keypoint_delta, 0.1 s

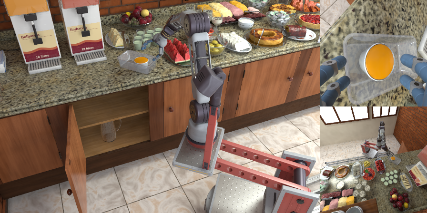R -73 875 1674, -61 79 -1, -71 -54 45, 82, tips 18 -49 147, 18 49 147, -18 51 147, -18 -47 146. Base. Camera 1883, 0 62 79, 100 1 0

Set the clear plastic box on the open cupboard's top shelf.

R518502474484493543510497523t500505500i500488500m500488500r500507500 B500500500
